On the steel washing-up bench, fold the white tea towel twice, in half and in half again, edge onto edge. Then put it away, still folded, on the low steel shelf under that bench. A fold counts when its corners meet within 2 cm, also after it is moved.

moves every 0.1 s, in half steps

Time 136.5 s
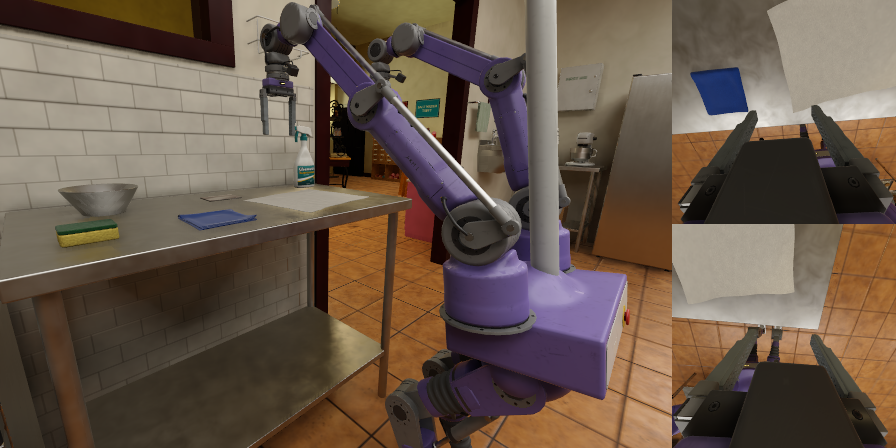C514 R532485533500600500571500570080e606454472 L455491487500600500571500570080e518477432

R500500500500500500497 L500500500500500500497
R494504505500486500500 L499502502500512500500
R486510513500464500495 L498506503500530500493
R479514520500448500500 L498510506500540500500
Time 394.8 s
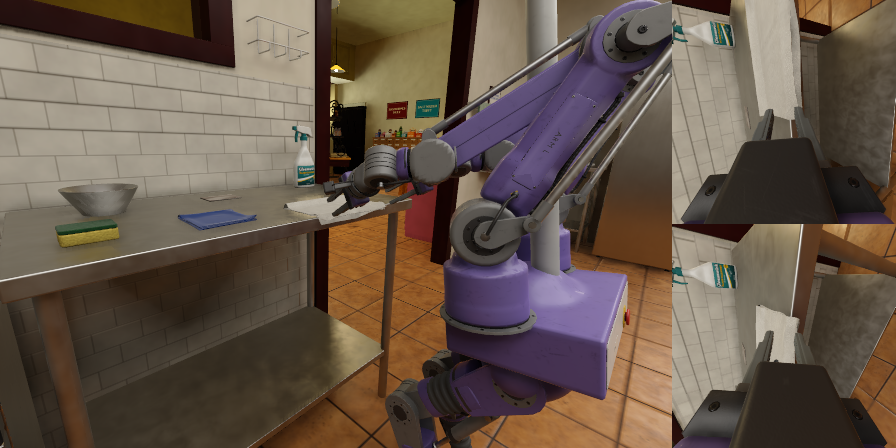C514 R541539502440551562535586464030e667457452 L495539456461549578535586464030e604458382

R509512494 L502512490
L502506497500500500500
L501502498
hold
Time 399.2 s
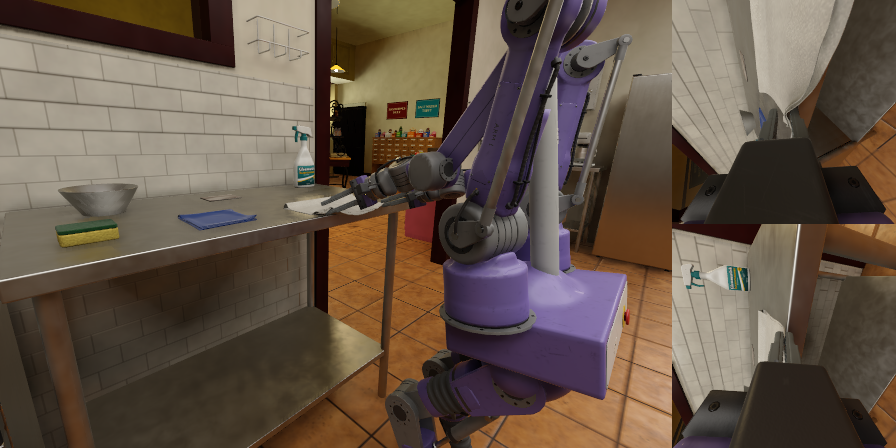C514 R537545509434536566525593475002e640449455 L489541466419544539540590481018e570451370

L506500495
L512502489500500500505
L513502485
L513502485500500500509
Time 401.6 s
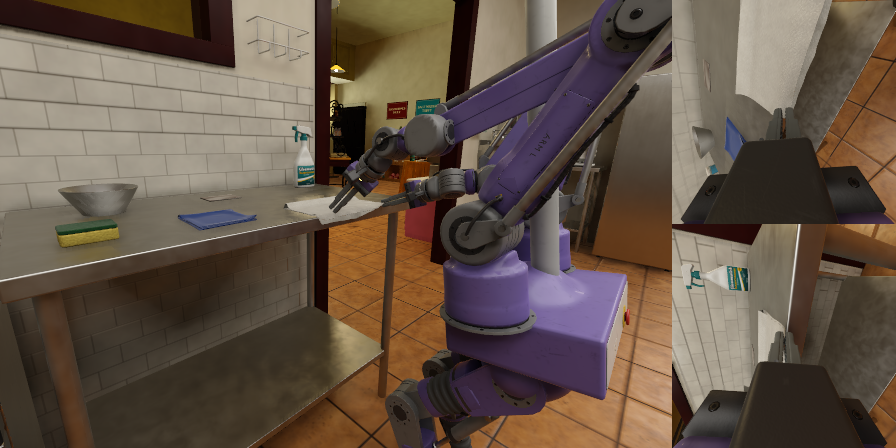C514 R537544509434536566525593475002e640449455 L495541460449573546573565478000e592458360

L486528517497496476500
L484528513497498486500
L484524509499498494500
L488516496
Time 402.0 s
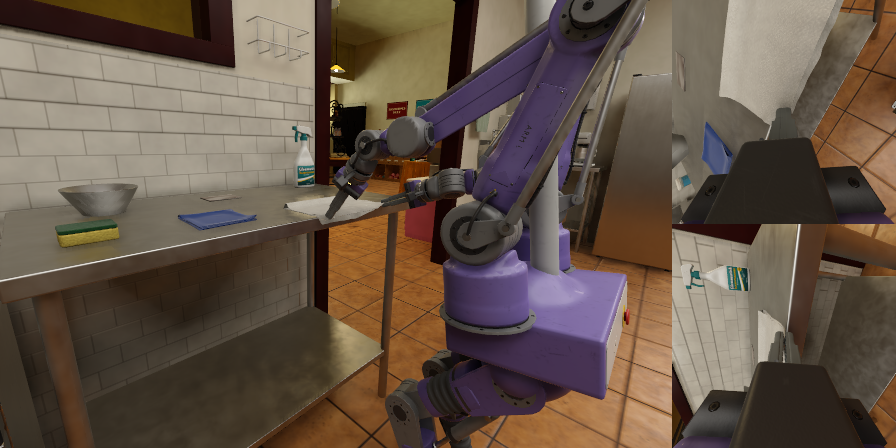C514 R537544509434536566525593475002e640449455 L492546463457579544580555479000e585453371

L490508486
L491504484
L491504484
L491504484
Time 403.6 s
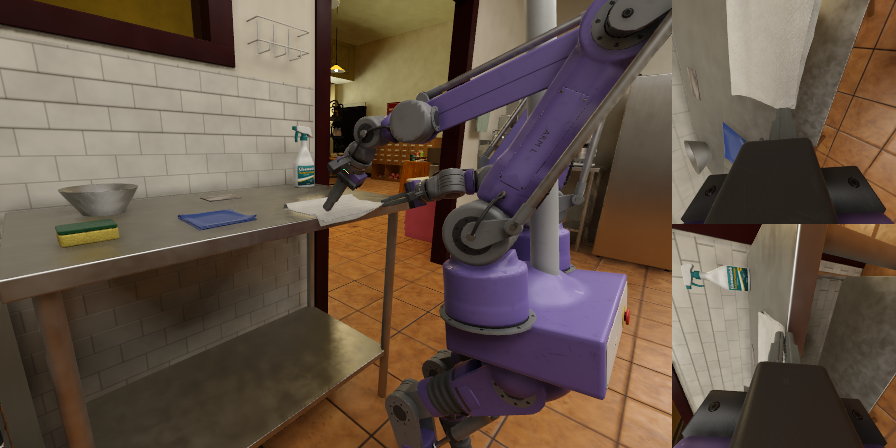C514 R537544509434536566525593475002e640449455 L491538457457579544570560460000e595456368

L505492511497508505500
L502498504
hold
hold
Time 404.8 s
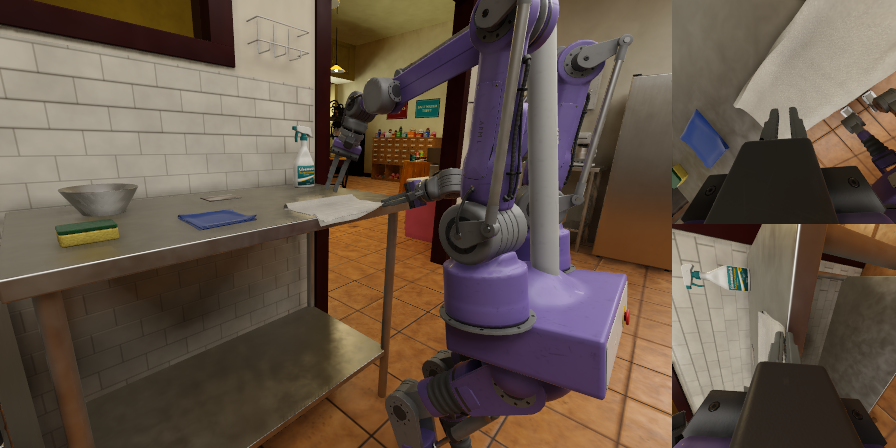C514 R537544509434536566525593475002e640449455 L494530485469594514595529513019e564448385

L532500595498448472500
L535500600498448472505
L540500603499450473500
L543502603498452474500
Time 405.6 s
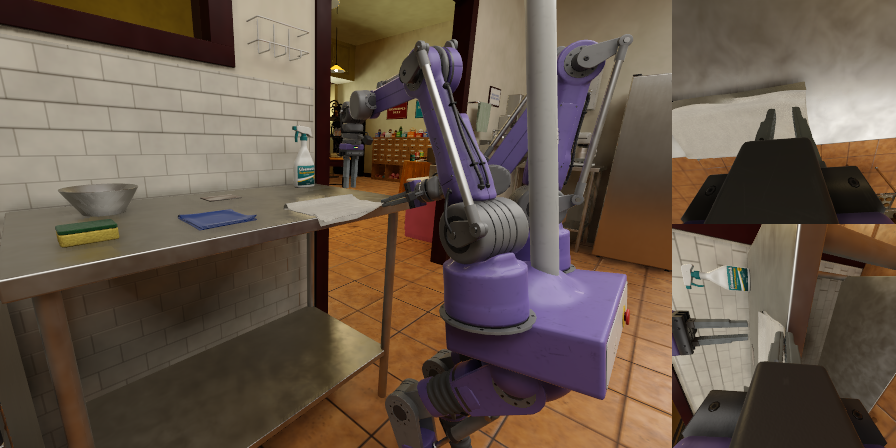C514 R537544509434536566525593475002e640449455 L510535525498600499573502568024e546459427

L519546535502490494500
L511546512
L503538502
L500528500500500500500
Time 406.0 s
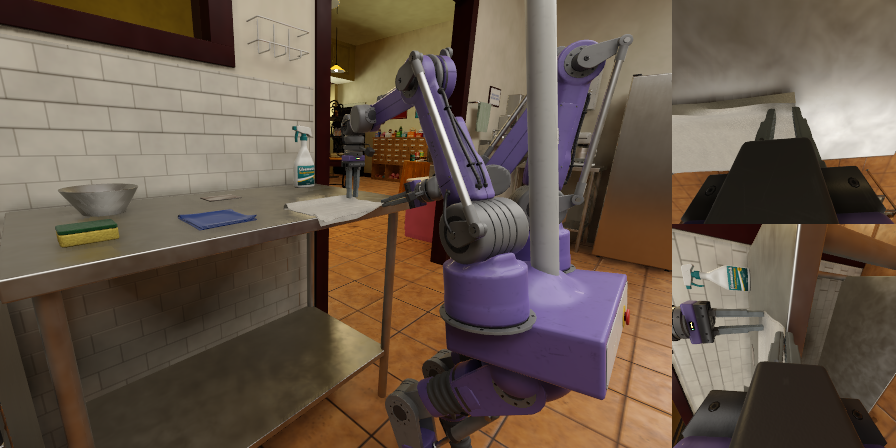C514 R537544509434536566525593475002e640449455 L512544529500600500571500570024e545462431

L498518499
L498508499500500500492
L497504498
L495504497500500500490
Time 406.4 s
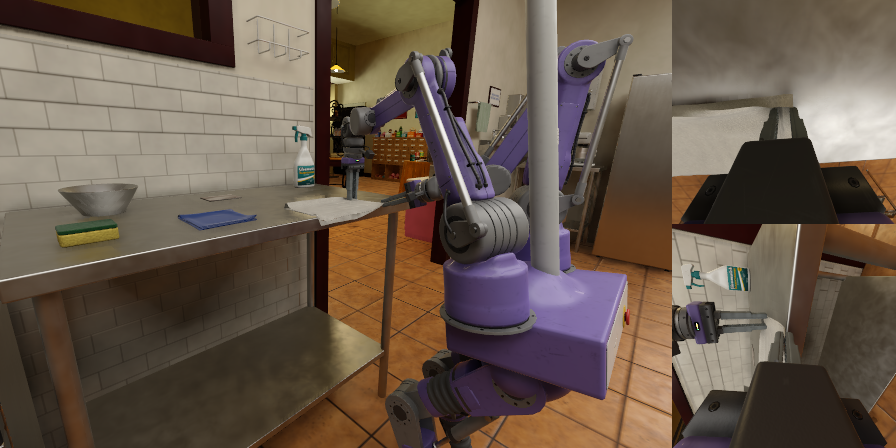C514 R537544509434536566525593475002e640449455 L512545528500600500571500570014e545462432

L493504495500500500493
L493504495500500500493
L495504494
L495504494499500502495
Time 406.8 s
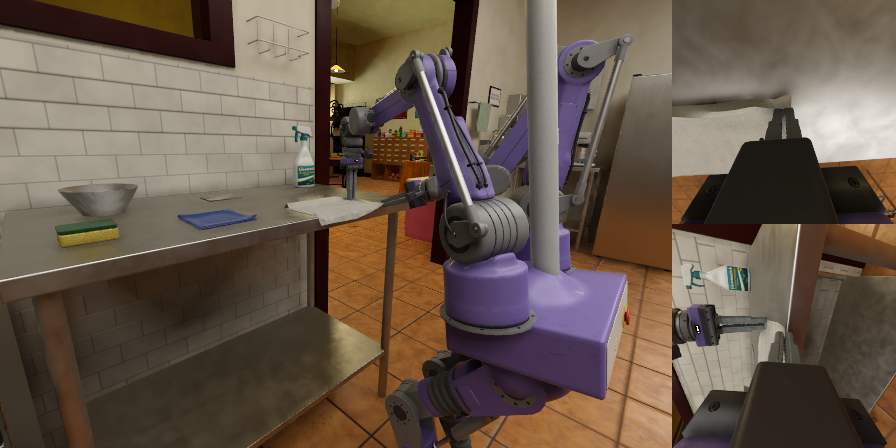C514 R537544509434536566525593475002e640449455 L511545527501600500571499570005e545462431

L495504497
L495504497
hold
L495504497
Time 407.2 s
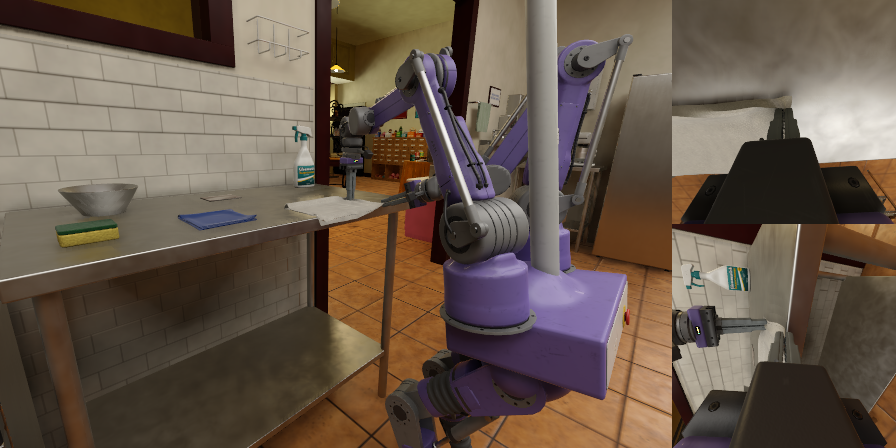C514 R537544509434536566525593475002e640449455 L510545527500600500571500570002e545462431

L497502498500500500500
hold
hold
R498492499510496490500 L497494498
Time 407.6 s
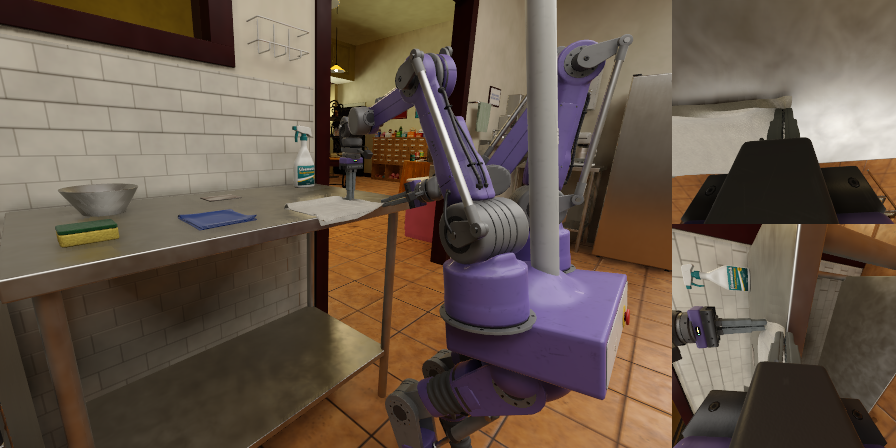C514 R537544509435536566526593476002e640449455 L510545527500600500571500570002e545462431

R495484497519490479500 L497484498
R495482494524486475500 L497478498
R496482492524486475500 L498478496
R493480493524486475500 L496478495
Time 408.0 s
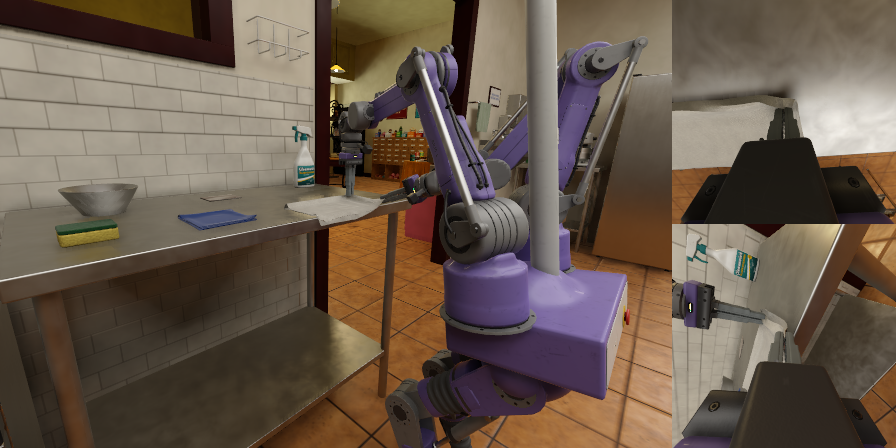C514 R536541508435536566543590493002e647450454 L510541526500600500571500570002e545461430

R491478492524486475500 L495476497
R491478492523486474500 L493478495
R490478490523486474500 L493478493
R489478488524486475500 L493478493
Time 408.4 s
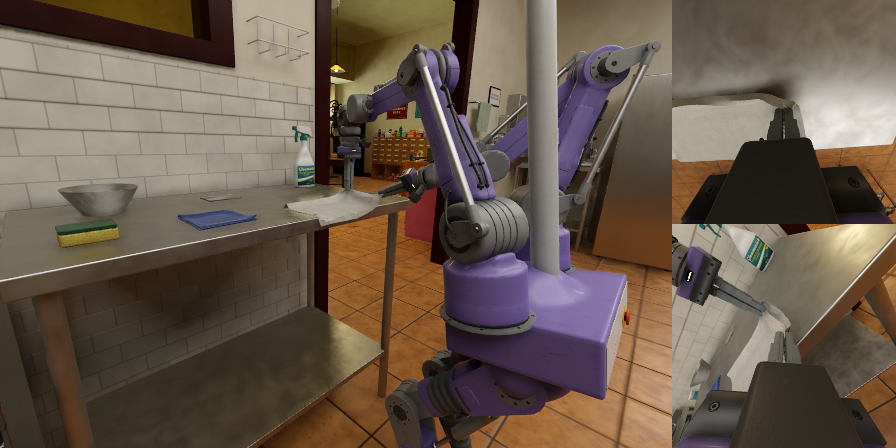C514 R534536506435537566559580513002e653452454 L508536525500600500571500570002e545460428

R487476486524486475500 L491478492
R486474485522486476500 L491478489
R486476485520486475500 L489478488
R486478485520488478500 L490480490
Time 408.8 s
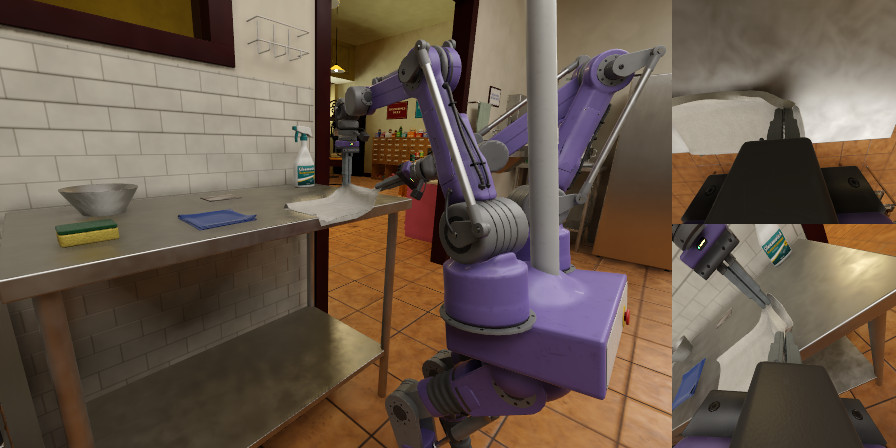C514 R530530502435539565571561534002e658453456 L506531522500600500571500570002e545459426

R489480488517490483500 L490486490
R493488493511492488500 L493490493
R496494495505496493500 L497494498
hold
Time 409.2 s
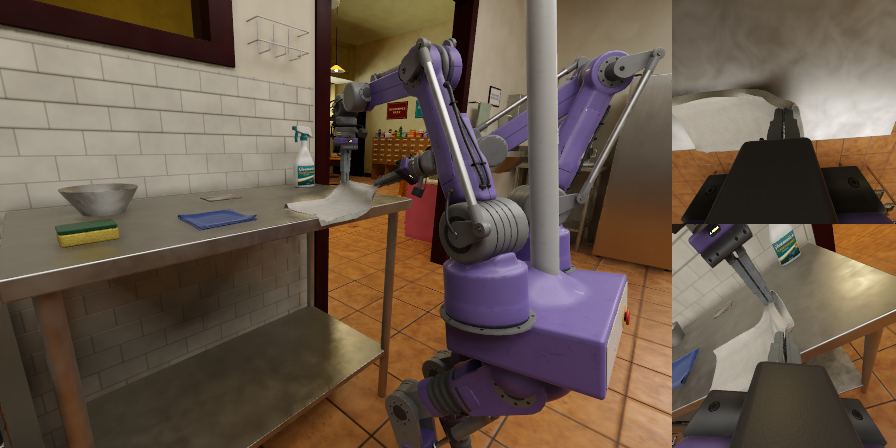C514 R529527501435539565574553542002e659454457 L505529521500600500571500570002e545459425

hold
hold
hold
R492484490510494490500 L493486493
R484470481518488478500 L484472484
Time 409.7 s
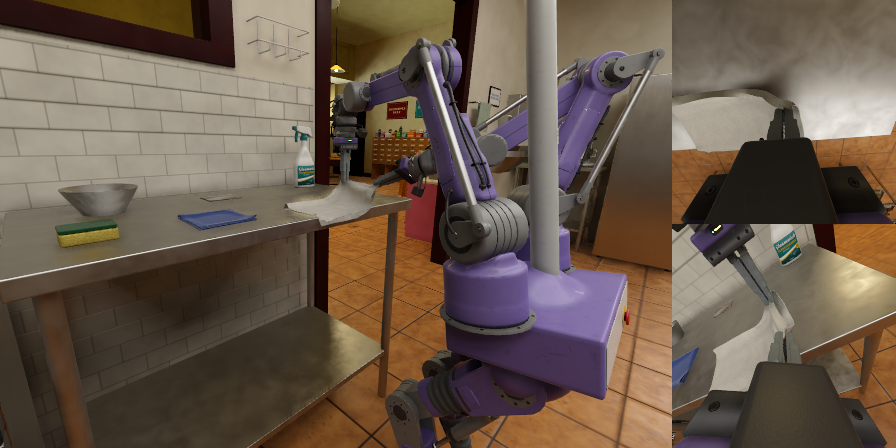C514 R528526500435539565575549545002e659454458 L504528521500600500571500570002e545459425

R479466478520484475500 L480470479503500499500
R475466476520484475500 L477472477504498498500
R473468472521484473500 L475472476505498496500
R472470471521484473500 L474474475507500497500
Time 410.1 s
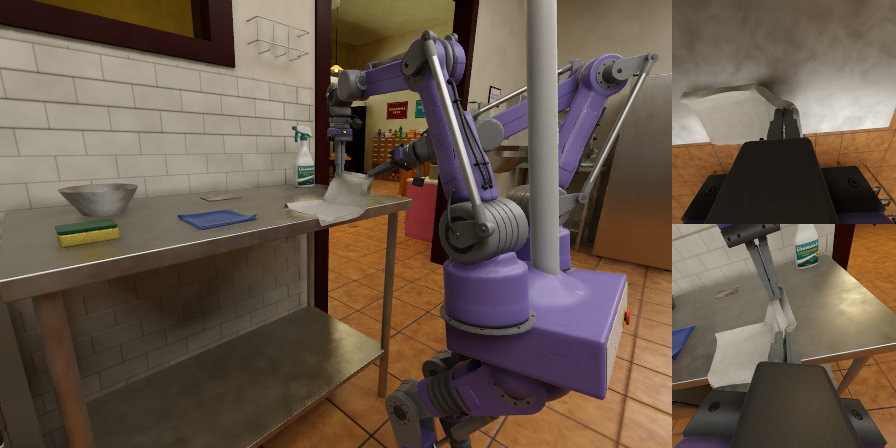C514 R523519495436542564576526559002e659454462 L499521516502600503571497571002e545457421

R470470469520482475500 L470476469508500496500
R468468466520482475500 L468478466511498495500
R466472462520482475500 L467482467515498493500
R464480460519480476500 L465484466516498491500
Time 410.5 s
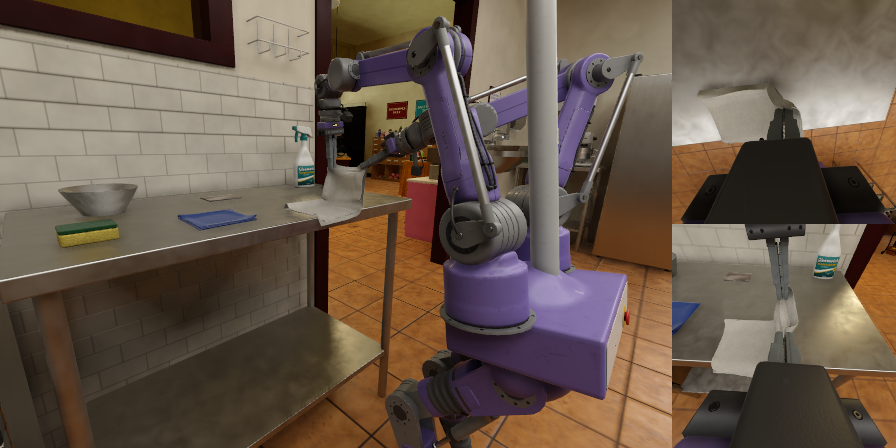C514 R517513488436545562571505570002e653453466 L494517509505599509570490571002e546455415

R463492462517480475500 L465492466517498493500
R466504464517480475500 L467502467518498491500
R468514466519480476500 L468510468520498489500
R470520467519478476500 L470514469521498490500
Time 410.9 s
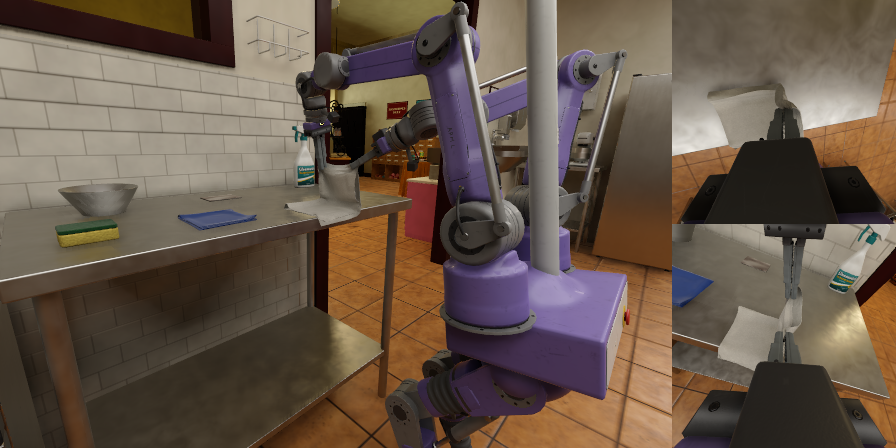C514 R508513479435548559557479580002e644451467 L485516501513596525567473569002e547453409

R470524467519478476500 L472516471521498490500
R471524468519478476500 L473516472521498490500
R472526471520478478500 L474518475521498490500
R475528473519480479500 L475520476521500490500
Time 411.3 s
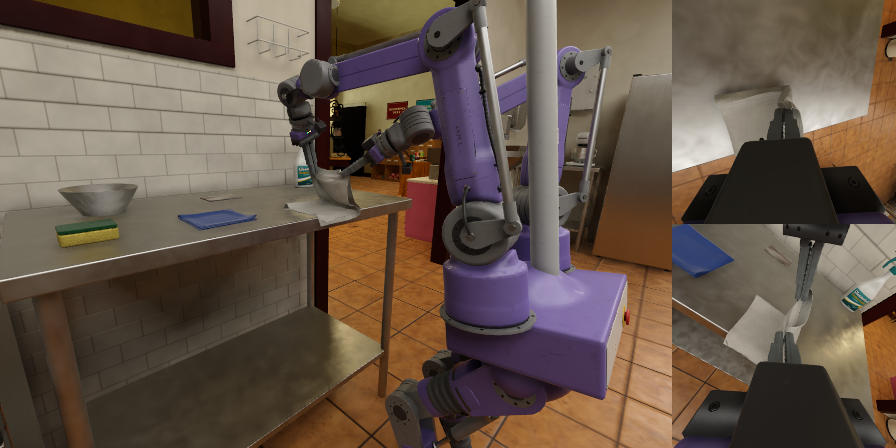C514 R502518473434551555538458583002e635450466 L479520495519589540564457564002e548452405

R478526475515482481500 L479520478518500491500
R482522480514484483500 L483516483515500493500
R489514488510490490500 L490510490509500497500
R496508495503494495500 L495506497506500499500
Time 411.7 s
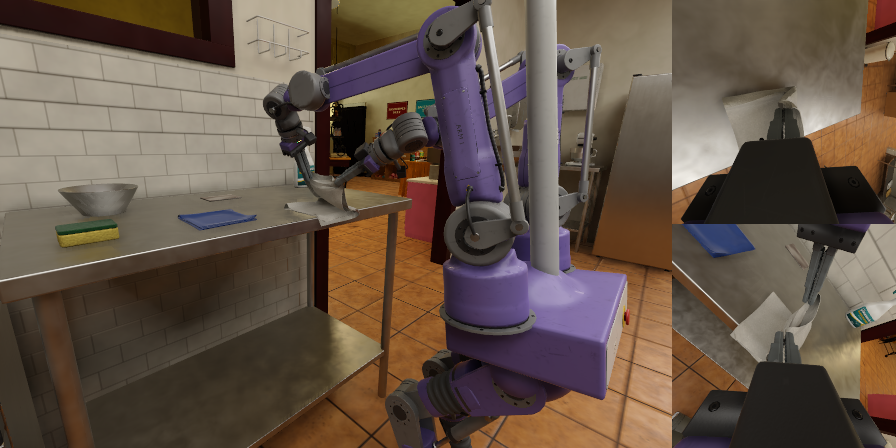C514 R497523468434553554523446581002e628449464 L476523491524583550562447558002e547452405

L498502499
hold
hold
hold
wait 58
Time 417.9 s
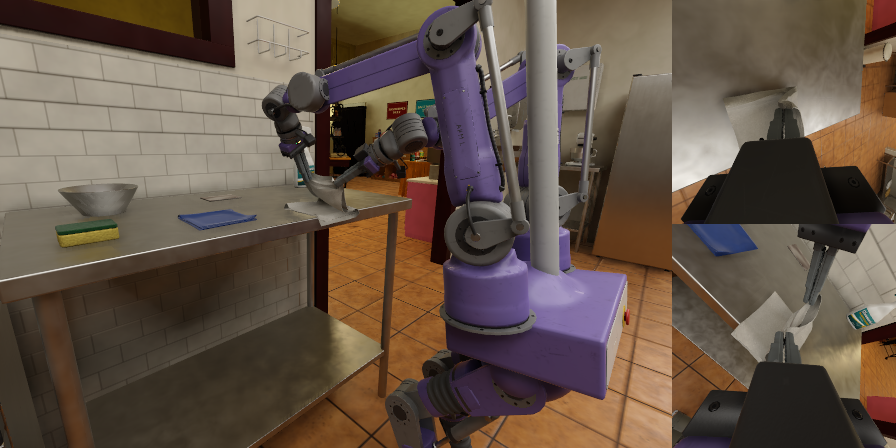C514 R497523468434553553522446581002e628449464 L475524491524583551562447558002e547452405

R492512490508492491500 L492512494508500496500
R484524481517482483500 L485522487515500493500
R482528477521478480500 L483524483516500494500
R485526480521478480500 L484522484513500495500
